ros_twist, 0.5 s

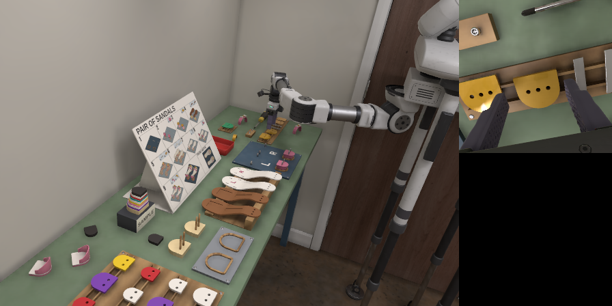R 748 -158 53, 0 1 -100, -1 -100 -1, 64. Base. Camera 373 1486 761, 29 -83 -47, -92 -38 11

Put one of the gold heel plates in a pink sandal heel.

twist: {linear: {x: 0.001, y: -0.003, z: -0.035}, angular: {x: 0.00, y: 0.00, z: 0.03}}
gripper: {position: 0.064}
cmd_vel: {linear: {x: 0.000, y: 0.000}, angular: {z: 0.000}}
